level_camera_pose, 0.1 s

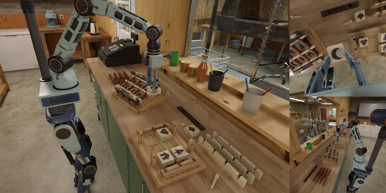R 47 425 867, 0 100 0, 42 0 -91, 57. Base. Camera 650, 1 49 87, 100 -2 0
R512606467500600500542500409057 B500500500

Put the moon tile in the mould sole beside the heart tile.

R511606453500600500541499409048
